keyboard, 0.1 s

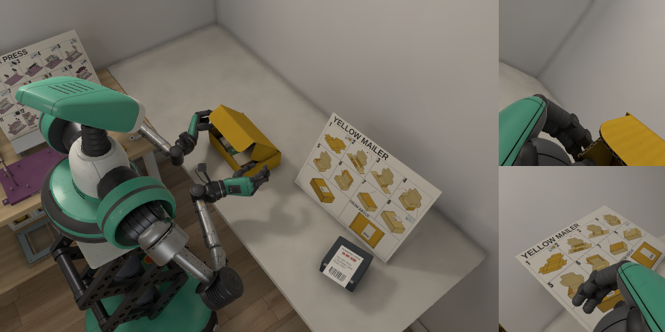R 23 1122 862, 58 18 80, 80 -29 -52, 36, tips 15 22 124, 24 73 125, 6 73 125, -10 40 66, -21 39 59. L -124 1140 1115, 91 11 40, 36 27 -89, 0, tips 15 -38 124, 24 -54 125, 6 -50 126, -10 -43 56, -22 -42 50. Base. Camera 2061, -1 79 61, 100 1 0

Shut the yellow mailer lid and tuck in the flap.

R> d2 r5 w2 k3 q2 x1
